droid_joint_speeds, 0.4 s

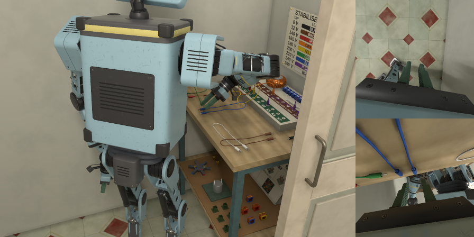R joints 80 40 -104 78 -44 70 -111, 379 -155 869, -50 61 -62, -77 -63 0, 34. L joints 31 25 -123 63 29 -41 33, 34 288 474, -15 21 -97, 88 47 -4, 20. Torso joints 508. Base. Camera -1054 -537 1682, 80 30 -52, 34 -94 -2

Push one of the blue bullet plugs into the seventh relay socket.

[-0.13, -0.07, 0.01, -0.16, -0.03, 0.00, -0.14, 0.84, 0.00, 0.00, 0.00, 0.00, 0.00, 0.00, 0.00, 0.82, 0.000, 0.000, 0.000, 0.000]
